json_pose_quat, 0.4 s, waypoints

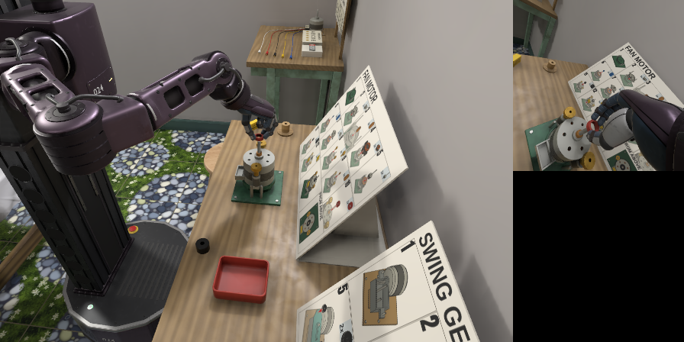R 528 -85 165, 3 2 -100, 86 50 3, 15, tips 12 26 104, 20 54 105, 5 53 105, -9 36 47, -18 35 42. Base. Camera 603 -724 578, -10 77 -63, 99 13 0
{"arm": {"position": [0.528, -0.085, 0.165], "rotation": [0.007, 0.499, 0.866, 0.015], "gripper": 0.015, "thumb": [0.012, 0.026, 0.104], "index": [0.020, 0.054, 0.105], "middle": [0.005, 0.053, 0.105], "ring": [-0.009, 0.036, 0.047], "little": [-0.018, 0.035, 0.042]}, "base": [0.000, 0.000, 0.000]}

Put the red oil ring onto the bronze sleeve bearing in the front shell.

{"arm": {"position": [0.528, -0.085, 0.134], "gripper": 0.000, "thumb": [0.014, 0.037, 0.101], "index": [0.019, 0.049, 0.103], "middle": [0.005, 0.049, 0.103]}}
